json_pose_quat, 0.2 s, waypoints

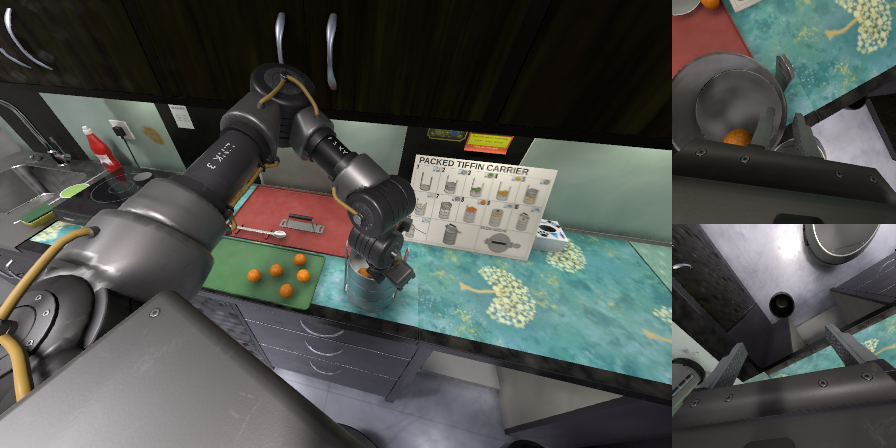R 355 -523 327, 0 0 -100, 0 100 0, 110. L 482 108 158, 41 -15 -90, -36 -93 0, 26. Base. Head 33 44. Camera 120 44 663, 61 39 -69, 54 -84 0
{"right": {"position": [0.355, -0.523, 0.327], "rotation": [0.000, 0.000, -1.000, 0.000], "gripper": 0.110}, "left": {"position": [0.482, 0.108, 0.158], "rotation": [0.039, 0.958, -0.180, 0.221], "gripper": 0.026}, "base": [0.000, 0.000, 0.000], "head": [0.570, 0.768]}

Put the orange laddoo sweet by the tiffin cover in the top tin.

{"right": {"position": [0.355, -0.524, 0.327]}, "left": {"position": [0.484, 0.111, 0.185], "rotation": [0.043, 0.956, -0.183, 0.224]}}
